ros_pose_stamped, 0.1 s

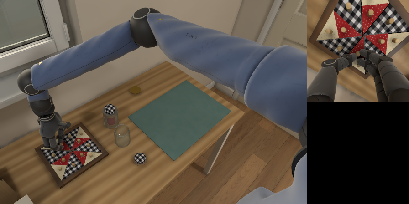R 863 -222 805, -1 1 -100, -30 95 1, 2, tips 0 -14 177, 15 13 179, -15 9 177. Camera 266 100 1691, 29 -63 -72, -88 -47 6
pose: {position: {x: 0.8632, y: -0.2219, z: 0.8051}, orientation: {x: 0.152, y: -0.988, z: -0.003, w: 0.002}}
gripper: {position: 0.0023}
thumb: {thumb_x: 0.0000, thumb_y: -0.0139, thumb_z: 0.1771}
index: {index_x: 0.0152, index_y: 0.0133, index_z: 0.1792}
middle: {middle_x: -0.0152, middle_y: 0.0086, middle_z: 0.1772}

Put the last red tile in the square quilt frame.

pose: {position: {x: 0.8635, y: -0.2220, z: 0.8015}, orientation: {x: 0.152, y: -0.988, z: -0.003, w: 0.002}}
gripper: {position: 0.0000}
thumb: {thumb_x: 0.0000, thumb_y: -0.0104, thumb_z: 0.1758}
index: {index_x: 0.0152, index_y: 0.0069, index_z: 0.1771}
middle: {middle_x: -0.0152, middle_y: 0.0087, middle_z: 0.1771}
